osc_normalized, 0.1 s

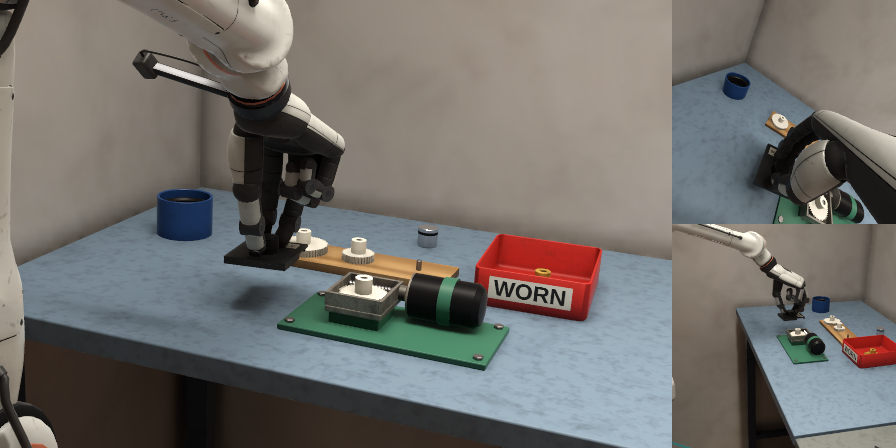R 637 -38 89, 5 4 -100, 99 -16 4, 21, tips 22 47 176, 34 89 178, 8 90 177, -14 59 80, -31 59 73. Camera -467 -368 440, 94 21 -28, 23 -97 5

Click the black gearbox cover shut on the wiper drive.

[-0.022, -0.126, 0.025, -0.001, -0.004, -0.011, 0.91, 0.000, 0.000, 0.000, 0.000, 0.000, 0.000, 0.000, 0.000, 0.000, 0.000, 0.000, 0.000, 0.000, 0.000, 0.000]
